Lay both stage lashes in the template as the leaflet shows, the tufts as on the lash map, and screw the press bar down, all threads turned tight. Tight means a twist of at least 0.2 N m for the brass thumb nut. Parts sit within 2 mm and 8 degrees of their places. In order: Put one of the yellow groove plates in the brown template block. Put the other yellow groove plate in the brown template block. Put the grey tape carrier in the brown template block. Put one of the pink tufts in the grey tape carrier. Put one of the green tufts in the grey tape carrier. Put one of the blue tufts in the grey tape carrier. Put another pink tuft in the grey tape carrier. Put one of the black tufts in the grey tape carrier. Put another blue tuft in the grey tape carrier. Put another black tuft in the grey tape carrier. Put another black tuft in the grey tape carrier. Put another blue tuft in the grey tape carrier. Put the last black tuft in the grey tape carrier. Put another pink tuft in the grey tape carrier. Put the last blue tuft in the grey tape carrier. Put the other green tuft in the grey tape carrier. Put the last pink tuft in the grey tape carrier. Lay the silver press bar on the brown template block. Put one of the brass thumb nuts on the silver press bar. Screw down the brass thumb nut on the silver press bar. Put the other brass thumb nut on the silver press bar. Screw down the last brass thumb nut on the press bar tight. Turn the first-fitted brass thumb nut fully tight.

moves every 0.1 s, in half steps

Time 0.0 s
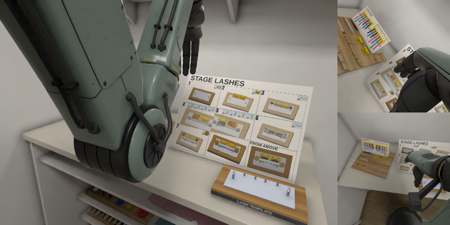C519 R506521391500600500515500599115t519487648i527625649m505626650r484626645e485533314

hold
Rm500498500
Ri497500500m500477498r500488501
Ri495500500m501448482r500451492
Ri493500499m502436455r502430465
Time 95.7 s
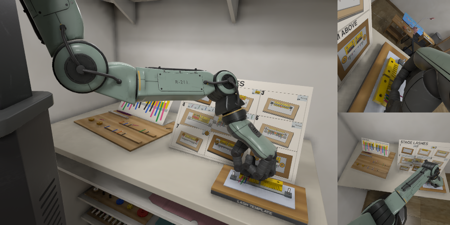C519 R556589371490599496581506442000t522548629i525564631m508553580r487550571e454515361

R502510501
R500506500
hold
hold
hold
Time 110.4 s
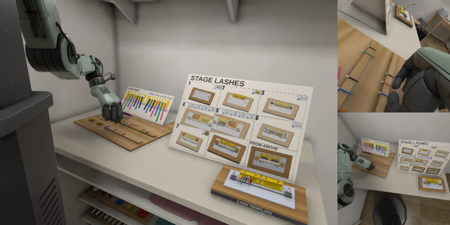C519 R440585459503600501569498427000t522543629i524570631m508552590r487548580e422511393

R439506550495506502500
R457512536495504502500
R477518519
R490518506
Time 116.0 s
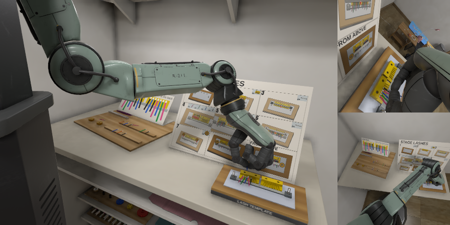C519 R556582372487599490588506453000t522547628i525564631m508553580r487550571e452516361

R530512477
R514516489
R506510496
hold
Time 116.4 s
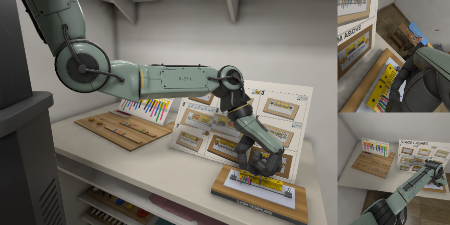C519 R559585370488599490588506453000t522547628i525564631m508553580r487550571e455515361

hold
R498508499502500496500
R498516499506500496500
R500518500505500498500
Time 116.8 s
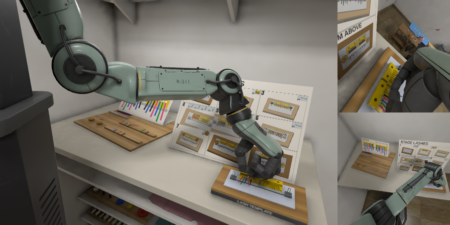C519 R559587370490599492588506453000t522547628i525564631m508553580r487550571e454515360

R500514500504500497500
R500512500
R500510500
hold
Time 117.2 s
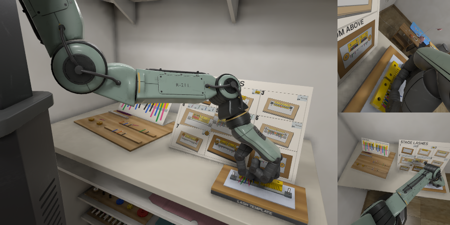C519 R559590370491599493588505453000t522547628i525564631m508553580r487550571e454515360

hold
hold
Rt500501499i500499499
Rt500499500i500499500
Ri500501500
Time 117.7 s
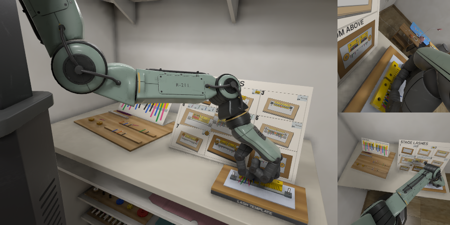C519 R559590370491599494588505453000t522546628i525564631m508553580r487550571e454515360

Rt500498500i499504500m500500502r500500502
Rt500496500i499506500m500498504r500499505
Rt500497500m500498505r500499506
Rm500499504r500499505
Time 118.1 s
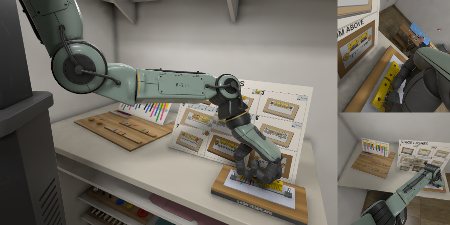C519 R559590370491599494588505453000t522543628i524570631m508551585r487548577e454515360

Rm500500503r500500503
Rm500500503r500500502
Rm500501502
Rm499501502
hold
R497492501m500501501
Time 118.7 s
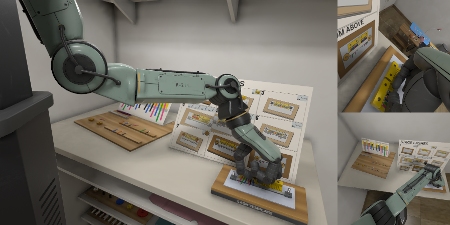C519 R559590370491599493588505453000t522543628i524570631m508552589r487548579e454515360

R495478506
R481474520500502500500
R459482540500504500500
R440492557501504498500
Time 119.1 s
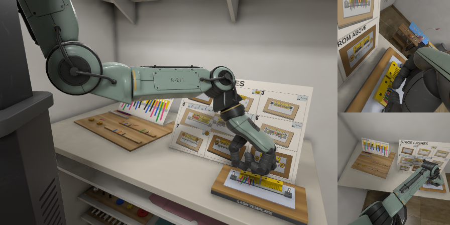C519 R554585374491599494587505451000t522543628i524570631m508552589r487548579e450516360

R428496571501506498500
R421500581503508499500
R418502582503510499500
R418502582501510498500
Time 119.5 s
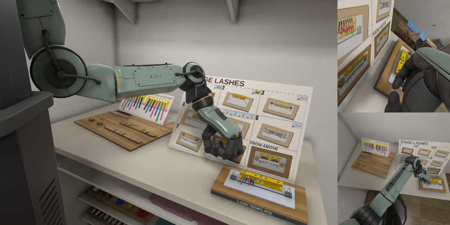C519 R537585391493600495584503446000t522543628i524570631m508552589r487548579e441518361

R420502582501510498500
R418502582503512499500
R418502582503512499500
R417502583503512499500
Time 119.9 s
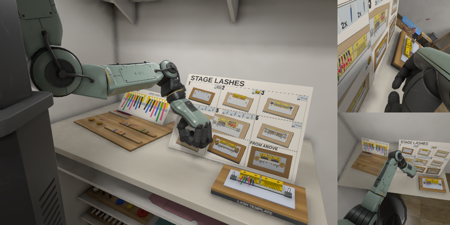C519 R519585409496600497579501439000t522543628i524570631m508552589r487548579e437518363

R417502583503512499500
R417500583503512499500
R420500582503512499500
R420502582503510499500
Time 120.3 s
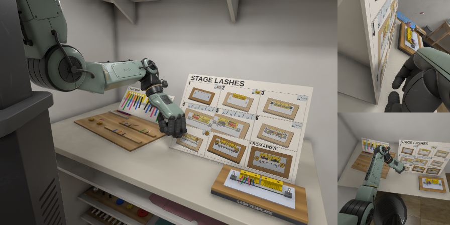C519 R501585428499600498573499432000t522543628i524570631m508552589r487548579e436517371

R420502582502508501500
R425500576502508501500
R430500570502508501500
R440504559500506500500
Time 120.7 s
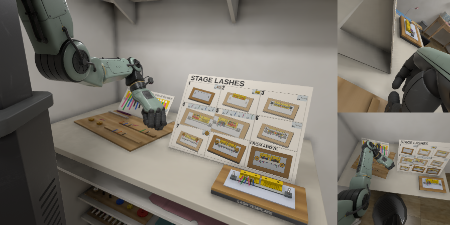C519 R484585444501600499569499427000t522543628i524570631m508552589r487548579e435514383

R453508548
R467514533501502503500
R483520516
R495518506
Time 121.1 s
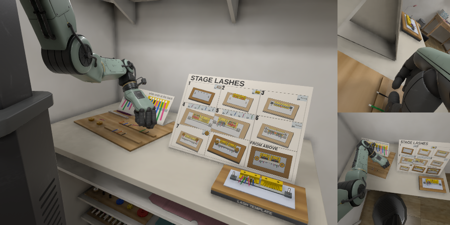C519 R477588452501600499567498426000t522543628i524570631m508552589r487548579e434511391

hold
hold
hold
R507512508
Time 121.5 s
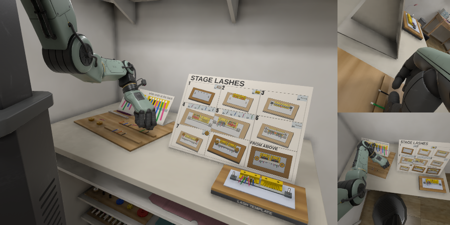C519 R477590452501600499567499426000t522543628i524570631m508552589r487548579e434511391

R515524514
R512524511
R504518505
R500508500503500499500
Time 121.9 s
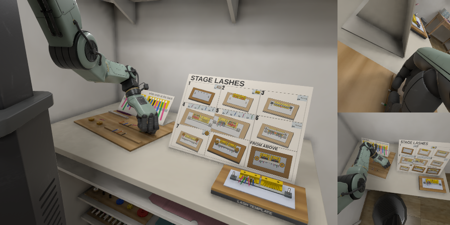C519 R479594454500600499567499426000t522543628i524570630m508552589r487548579e436509396

hold
R500500500
hold
Rt500501500i500498500
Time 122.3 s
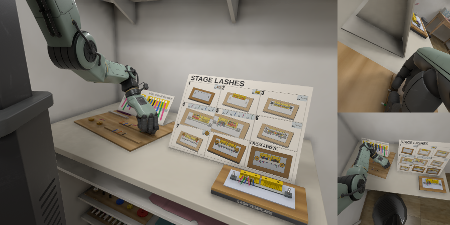C519 R479594454501600500567499426000t522543628i524570630m508552589r487548579e436509395

Rt500505500i500495500
R498502499
Ri500495500
Rt500503500i500496500
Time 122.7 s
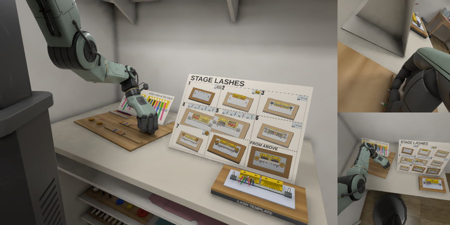C519 R479594454501600500567499426000t522547628i525565630m508552589r487548579e436509395

Rt500499500i500499500
Rt501502499i501498499m500500498r500500499
Rm500499496r500500496
Rt501503499
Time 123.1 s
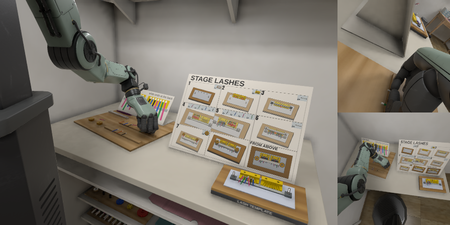C519 R479594454501600500567499426000t522547628i526564630m508552587r487548577e436509395

Ri500498499m500500496r500500496
Rm500500496r500500497
R502498501r500501497
R501484498m500501497
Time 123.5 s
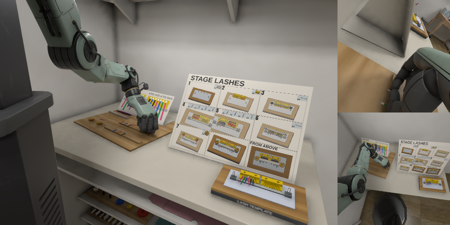C519 R479594454501600500567499426000t522547629i525564630m508552582r487549573e436509395

R505468496
R521462477500498500500m500501498r500501499
R542464454498494499500
R563474434498492499500
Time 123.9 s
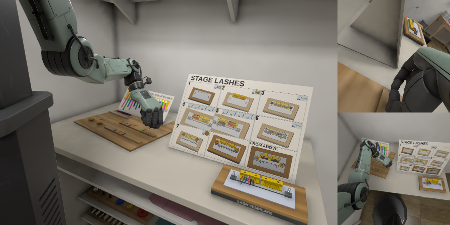C519 R485586448501600500570499428000t522547629i525564630m508553580r487550572e436512387

R577486420500492500500
R580490413498490499500
R580490413499488497500
R580492413499486497500
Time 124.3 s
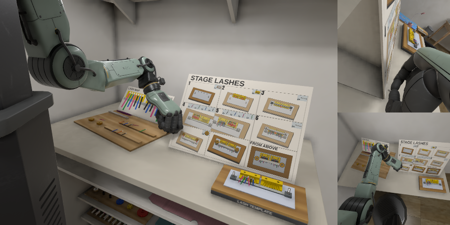C519 R503583429500600500575500434000t522547629i525564630m508553580r487550572e436517372

R580492413499486497500
R582494414497486496500
R582498414497486496500
R582500414500486496500
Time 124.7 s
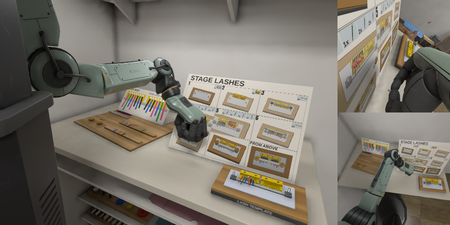C519 R522582410500600500582499443000t522547629i525564630m508553580r487550572e435519362

R580500413500486496500
R580500413498486495500
R580500413497486496500
R580500413497488496500
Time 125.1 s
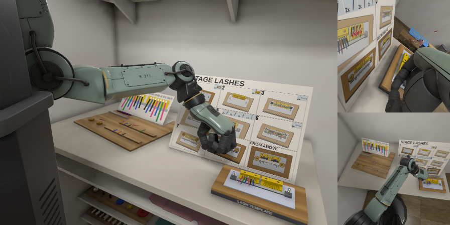C519 R540582391501600499588499452000t522547629i525564630m508553580r487550572e436519358

R580500415500488496500
R573500423499490497500
R564500432497494496500
R554502442497496496500
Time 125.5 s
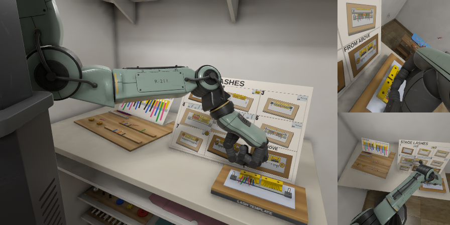C519 R555583375502600499591498458000t522547629i525564630m508553580r487550572e442518357

R543506455499496497500
R529510470
R513516484
R505512494
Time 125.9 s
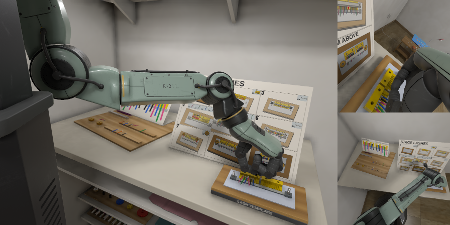C519 R560585369503600499591497460000t522547629i525564630m508553580r487550572e446517356

hold
hold
hold
R499508502500504500500
R499516502498510499500
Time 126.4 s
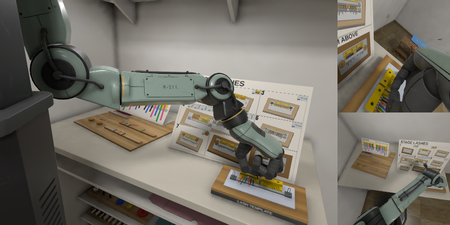C519 R560586369503600499591497458000t522547629i525564630m508553580r487550572e447517357

R499516502498510499500
R499514502500506500500
R499512502500504500500
R499510502
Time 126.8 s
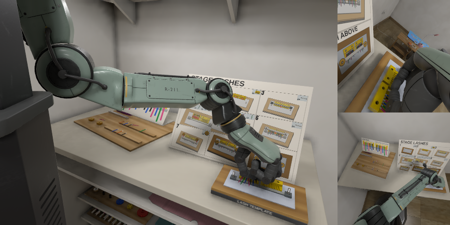C519 R560589369504600498588496453000t522547629i525564630m508553580r487550572e448517358

R500506500
hold
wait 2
Rt500501499i500499499
Rt499500500i500499500
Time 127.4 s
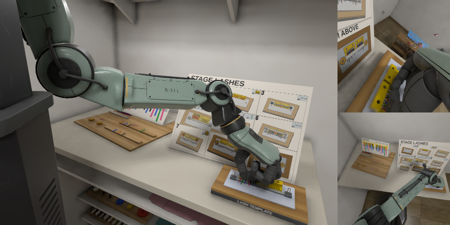C519 R560590369504600498588496453000t522547629i525564630m508553580r487550572e448517358

Rt500499500i500501500
Ri500502500m500500501
Rt500496500i499505500m500500503r500499504
Rm500500507r500499506
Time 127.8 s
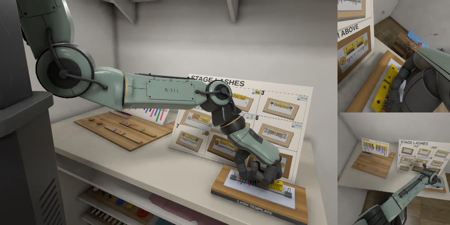C519 R560590369504600498588496453000t522546629i525566630m508553581r487550572e448517358

Rt500497500m500499506r500499506
Ri500501500m500499504r500499504
Rm499500503
hold
Rr500500501
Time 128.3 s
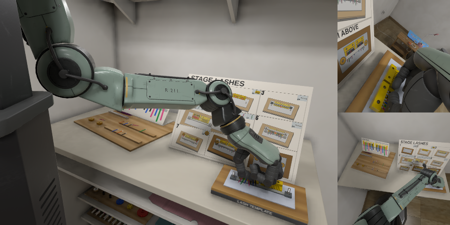C519 R560590369504600498588496453000t522543629i524570631m508552589r487548579e448517358

Rm500500501
R497490501
R493476505
R476474517
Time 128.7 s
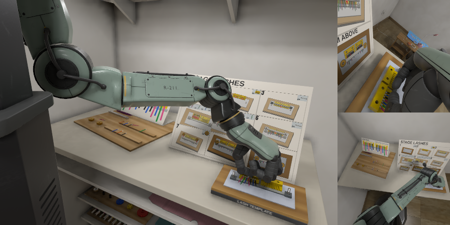C519 R559587370504600498588496453000t522543629i524570631m508552589r487548580e447517357

R451482534
R432492550499502502500
R417498561501504503500
R408500565502506501500
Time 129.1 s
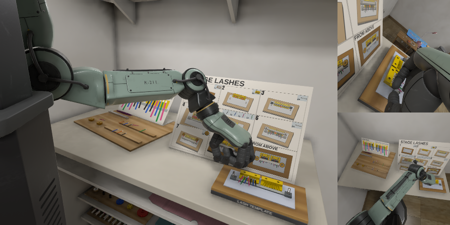C519 R543585382503600498587496451000t522543629i524570631m508552589r487548580e437519356

R405502566
R406502569501504503500
R406502569501506503500
R406502569501506503500
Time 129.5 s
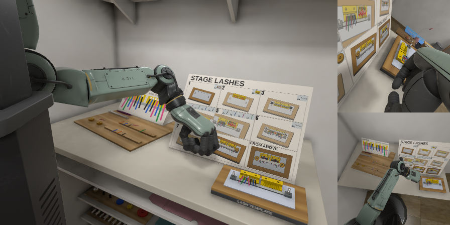C519 R522585397504600498585496447000t522543629i524570631m508552589r487548580e428520353

R405502568503506504500
R405502568502508505500
R406502569500508504500
R405500571501506503500
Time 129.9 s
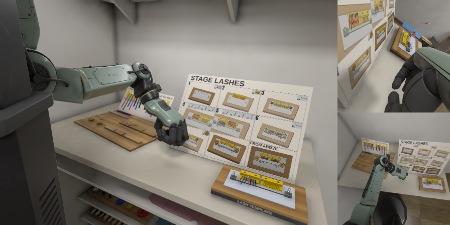C519 R501585412504600498582496443000t522543629i524570631m508552589r487548580e427520353

R405500571503506504500
R406502569502506505500
R406502569502506505500
R405502571
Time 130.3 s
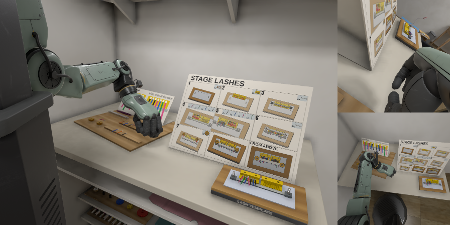C519 R479585427503600499579497439000t522543629i524570631m508552589r487548580e428519359

R406500569500504504500
R411500564500506504500
R421500558
R432504550501502503500
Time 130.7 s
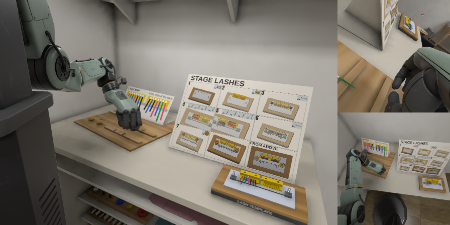C519 R461585440502600499578498437000t522543629i524570631m508552589r487548580e427518371

R445506542501502503500
R462512530
R480520517
R490518506
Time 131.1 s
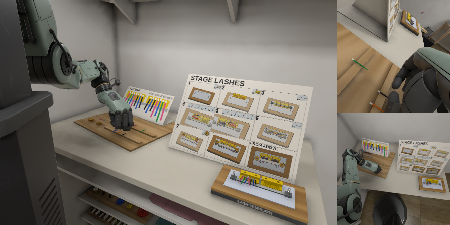C519 R453589446502600499577498436000t522543629i524570631m508552589r487548580e426516378

hold
R500500500
hold
hold
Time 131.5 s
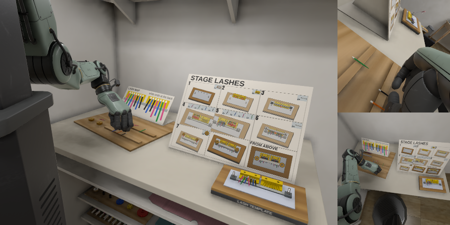C519 R453589446501600500577499436000t522543629i524570631m508552589r487548580e426516378

R509512509500502500500
R514524516
R510524512
R503518504
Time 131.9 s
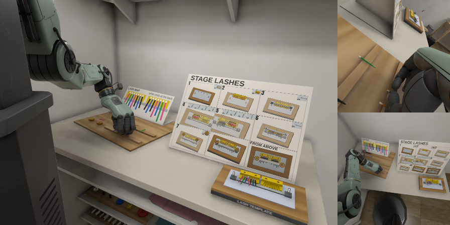C519 R455594448501600499577499436000t522543629i524570631m508552589r487548580e426515382

R500508500502500501500
hold
hold
hold
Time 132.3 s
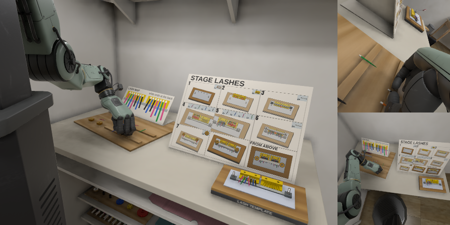C519 R455594448501600500576499436000t522543629i524570631m508552589r487548580e426515382

Rt500502500i500498500
R500502500t500505500i500495500
hold
Rt500504500i500496500
